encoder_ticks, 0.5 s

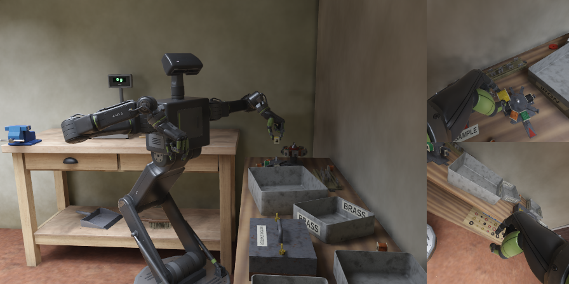R joints 91 95 -68 132 101 -71 10, 338 -310 215, -1 0 -100, 87 50 -1, 13, tips 15 27 124, 15 67 126, 7 43 74, -10 40 66, -21 39 60. L joints 93 91 -76 142 67 -80 94, 375 314 193, 19 -29 -94, -82 -57 1, 9, tips 17 -29 124, 15 -62 126, 6 -45 62, -10 -43 56, -22 -42 51. Torso joints 373. Base. Camera 1334 -1229 562, -65 73 -21, 75 66 -2
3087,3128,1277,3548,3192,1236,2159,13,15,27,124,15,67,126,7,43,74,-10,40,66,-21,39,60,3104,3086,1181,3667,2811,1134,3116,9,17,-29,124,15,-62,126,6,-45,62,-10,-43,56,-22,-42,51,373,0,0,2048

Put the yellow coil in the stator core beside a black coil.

3087,3128,1276,3548,3192,1236,2158,13,15,27,124,16,67,126,7,43,74,-10,40,66,-22,39,60,3095,3114,1184,3592,2876,1221,2902,0,19,-50,117,18,-42,118,6,-45,62,-10,-43,55,-22,-42,51,373,0,0,2048
